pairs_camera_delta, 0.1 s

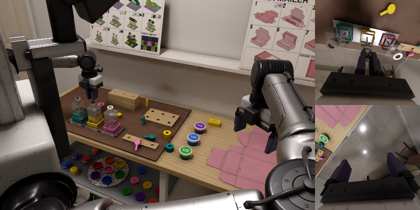R 257 82 659, -1 86 51, 50 44 -74, 94. L -300 -42 1158, -1 87 50, 91 22 -36, 13. Base. Camera 728, 1 -86 -51

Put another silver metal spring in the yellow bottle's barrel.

R: position x=+0 y=+0 z=+0 | L: position x=-1 y=+0 z=+0 grip=-3 | base forward=+0 left=+0 turn_left=+0.0
